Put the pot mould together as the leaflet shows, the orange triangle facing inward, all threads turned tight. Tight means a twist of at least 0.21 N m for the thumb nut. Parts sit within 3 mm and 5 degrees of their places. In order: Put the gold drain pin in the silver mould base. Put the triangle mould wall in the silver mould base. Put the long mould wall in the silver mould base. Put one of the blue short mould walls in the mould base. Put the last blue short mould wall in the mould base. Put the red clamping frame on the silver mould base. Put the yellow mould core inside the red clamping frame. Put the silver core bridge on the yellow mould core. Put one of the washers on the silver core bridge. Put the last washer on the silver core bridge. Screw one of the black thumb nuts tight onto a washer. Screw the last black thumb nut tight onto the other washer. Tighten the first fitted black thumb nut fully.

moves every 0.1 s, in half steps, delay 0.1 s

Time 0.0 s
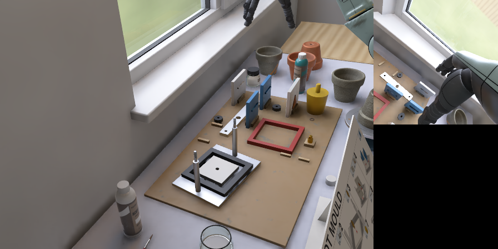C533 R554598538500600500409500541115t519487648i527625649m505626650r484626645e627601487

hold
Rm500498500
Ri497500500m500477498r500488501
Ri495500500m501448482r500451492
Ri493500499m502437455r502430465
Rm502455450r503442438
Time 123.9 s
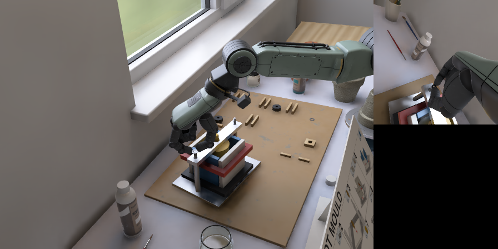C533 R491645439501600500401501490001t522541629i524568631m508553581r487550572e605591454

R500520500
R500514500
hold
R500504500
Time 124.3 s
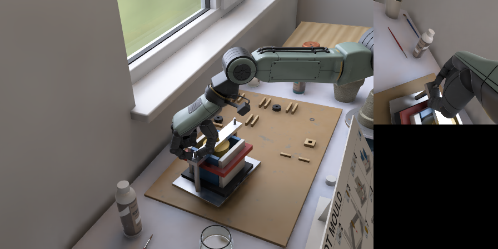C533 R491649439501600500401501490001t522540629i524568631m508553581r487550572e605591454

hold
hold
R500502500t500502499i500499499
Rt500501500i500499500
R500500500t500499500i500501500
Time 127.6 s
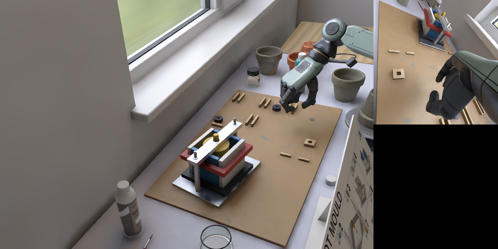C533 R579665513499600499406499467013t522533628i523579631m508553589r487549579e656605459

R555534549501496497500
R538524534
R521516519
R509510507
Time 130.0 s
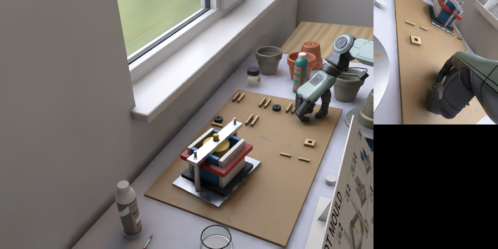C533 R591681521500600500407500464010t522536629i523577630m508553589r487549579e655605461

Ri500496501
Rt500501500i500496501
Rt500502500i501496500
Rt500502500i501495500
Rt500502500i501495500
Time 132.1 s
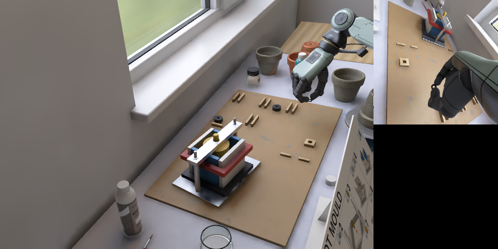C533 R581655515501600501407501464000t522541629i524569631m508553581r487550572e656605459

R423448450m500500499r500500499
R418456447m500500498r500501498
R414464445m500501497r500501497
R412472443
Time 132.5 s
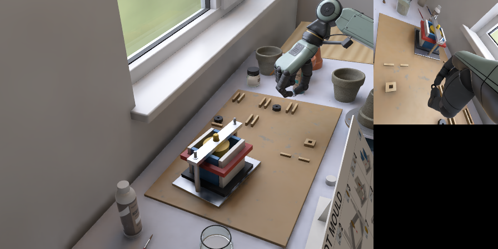C533 R564645503501600501407502464001t522541629i525569631m508553580r487551571e652605462

R409480442
R411486442
R411490442
R411492442
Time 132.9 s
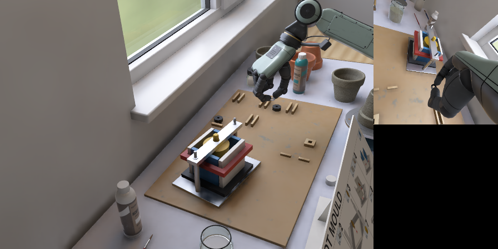C533 R544642491502600501407502464001t522541629i525569631m508554579r487551570e643604465

R408498441
R412502443
R423506450
R437508459
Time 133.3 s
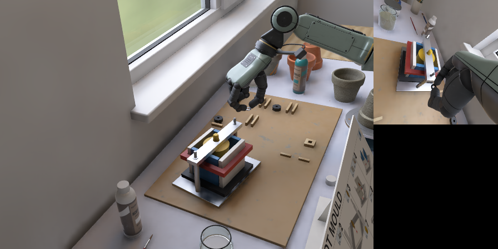C533 R526642479502600500407502464001t522541629i525569631m508554579r487551570e631601467

R458508472
R476506484
R489504494
Rt500503498
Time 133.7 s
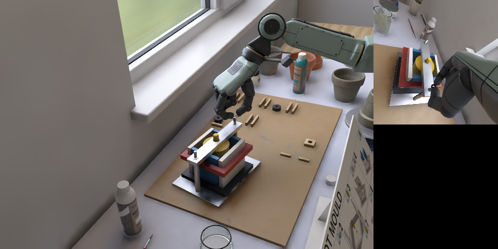C533 R520643474501600500407501464001t522541629i525569631m508554579r487551570e627600467

Ri500497498m500499501r500500502
Rt500503499m500499502r500499502
Rm500499503r500499502
R501502502502500504500
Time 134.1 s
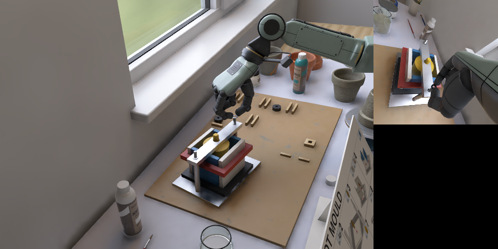C533 R519643475500600500407500464000t522541629i524568631m508553580r487550572e627600467

R501504502502500506500
R501510502
R501516502
R500522500
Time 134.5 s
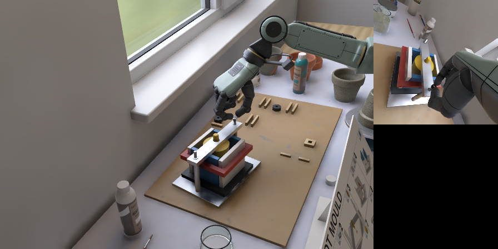C533 R519645475498600501407499464000t522541629i524568631m508552582r487550572e629601466

R500522500
R500518500
R500514500
hold
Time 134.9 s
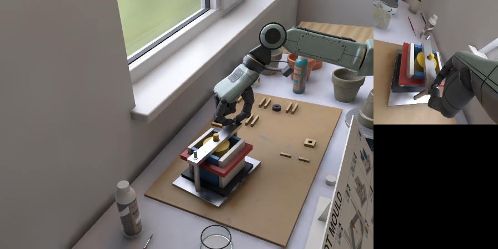C533 R519649475498600501407499464000t522541629i524568631m508552582r487550572e629601466

hold
Rt500502499i500498499r500500501
R500500500t500501500i500499500
Rt500499500i500501500r500500499
R500496500r500500499
R500484500t500498500i500502500
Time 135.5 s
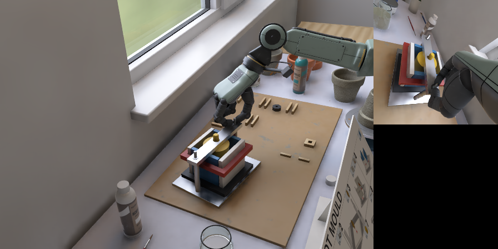C533 R519649475498600501407499464001t522540629i524569630m508552582r487550572e629601466

R500472500t500497500i499505500m500500503r500499503
R500470500t500494500i499507500r500499505
R500474500t500496499i499506500m500501504r500499506
R500484500m500500503r500500504
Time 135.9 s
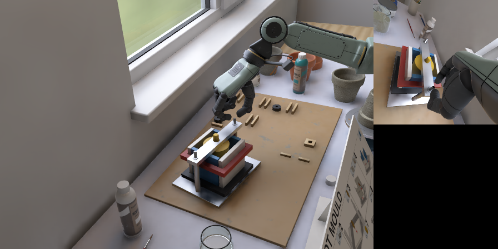C533 R519644475498600501407498464009t522536629i524575631m508552584r487549576e629601466

Rm500500504r500500503
hold
Rm500500502
hold
Rt501497505i500504506m499500506
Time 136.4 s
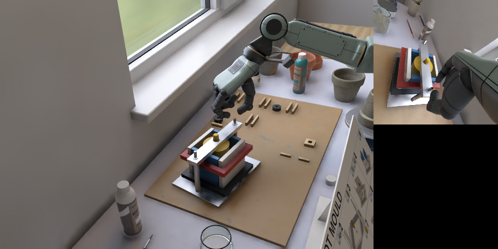C533 R519642475498600501407499464011t522535628i523577631m508552589r487548579e628601466

Rt501485516i499519517m499502523
Rt502466520i500535519m498526549
Rt499464514i508540510m500564552
Rt497472503i506523501m501561532
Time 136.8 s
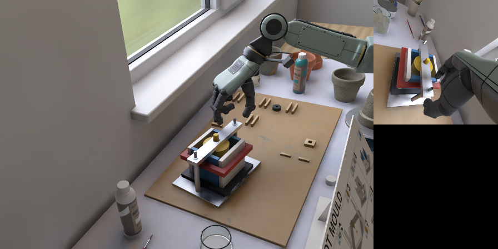C533 R519643475498600501407499464075t523503650i524615651m506579641r487548579e628601466

Rt496486498i506510498m502543509
Rt498492498i502504499m501519500
Ri502506498
hold
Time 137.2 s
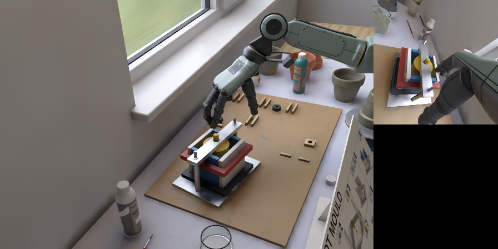C533 R519642475498600501407499464115t520487648i530624649m508625650r487548579e628601466

R501496502t500506501i501497501m500497500
R502486504t500510501i500493501m500493500
R506476510t500512501i500490501m500490500
R521472530498498501500t500511500i500490500m500489500
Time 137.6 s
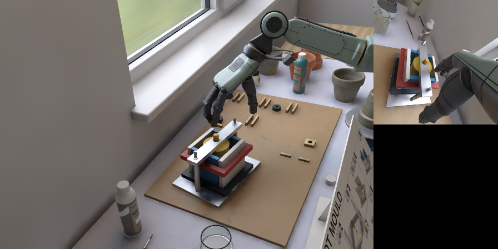C533 R520640476498600501407498464101t520497649i531617651m508618650r487548579e628601467

R534476551498494501500t499510500i500490500m500489500
R547490572499494498500t499510500i500490500m500489500
R556506583499494498500t500511500i500490500m500490500
R557518585499492498500t500511500i500490500m500490500
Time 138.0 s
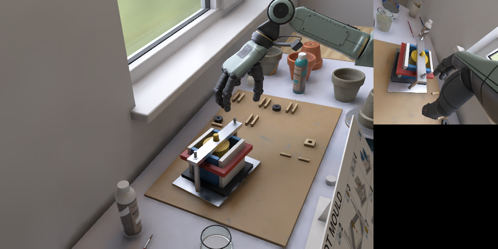C533 R530637490497600500408497460075t519510649i531604650m508604650r487548579e632601470

R556524583501492497500t500509500i500490500m501489500
R556528583501492497500t500509500i500490500m501489500
R556532583499492498500t500508500i500490500m500495500
R553536582499494498500t500502500i500495500m500495500
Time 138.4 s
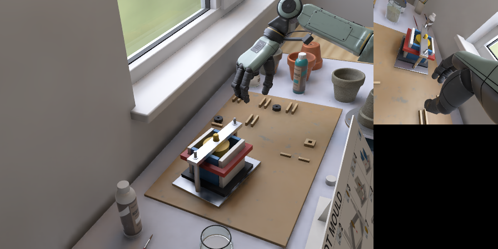C533 R541642506498600499411498455053t519521649i531593650m509592650r487548579e635601473

R553538580502494499500t500502500i500497500m500496500
R552540578502494499500t500502499i500497499m500497499
R552544578501494497500t500499500i500499500m500499500
R551546576501494497500t500501500
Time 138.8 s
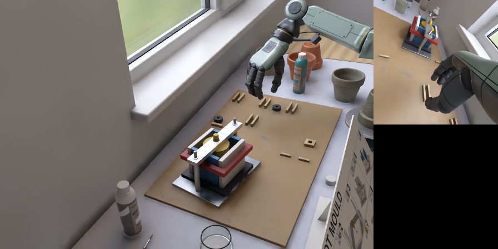C533 R554652526498600499413498450044t519524648i531587650m508588649r487548579e636600482

R546546570501494497500i500501500
R539544557501494497500
R528538542502496499500
R516530524
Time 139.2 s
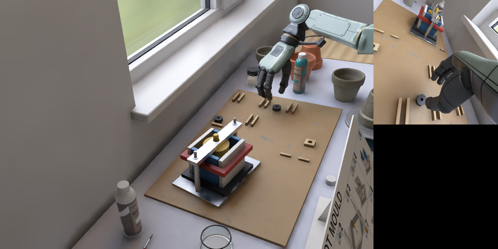C533 R563662539498600499415498447045t519524649i531588650m508588650r487548579e635598489

R506520510
R502508504
hold
hold
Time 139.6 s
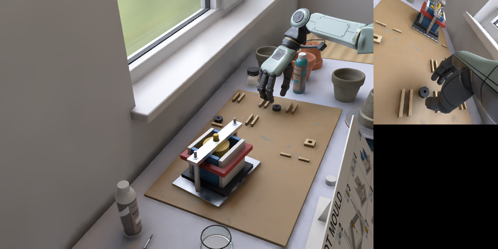C533 R564665540498600499415498447045t519525649i531588650m508588650r487548579e635597490

hold
R501512497500498500500t500503500i500498500m500497500
R504522494500496500500t500505500i500495500m500495500
R504526494500496500500t500505500i500495500m500495500
R504528494500496500500t500505500i500495500m500495500
